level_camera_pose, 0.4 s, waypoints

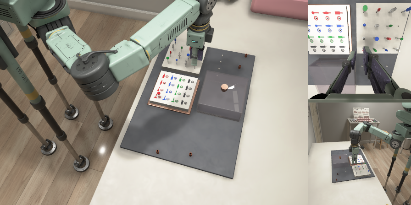R 96 755 676, -1 100 0, 31 0 95, 18. Base. Camera 1628, -5 83 55, 100 6 0
R524689419499600500531500595018 B500500500

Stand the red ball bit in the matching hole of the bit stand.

R526696421500600500531500595018
